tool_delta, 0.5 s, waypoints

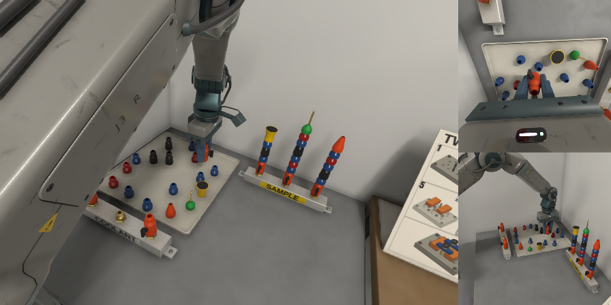R -14 421 540, 1 100 0, -37 0 -93, 23. Base. Camera 1335, 8 60 80, 99 -14 0

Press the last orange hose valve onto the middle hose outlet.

R469584496500500596477 B500500500
